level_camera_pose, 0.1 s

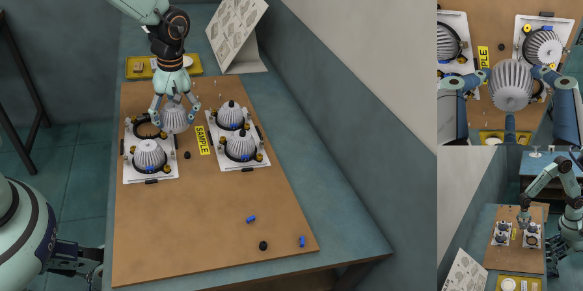R -98 513 652, 0 100 -1, -97 0 26, 74, tips 0 -44 146, 40 23 146, -39 22 146. Base. Camera 637, 3 69 73, 100 -4 0
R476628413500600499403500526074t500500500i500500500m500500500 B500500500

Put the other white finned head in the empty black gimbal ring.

R464627422499600500400499509060t500514497i481489495m519489495
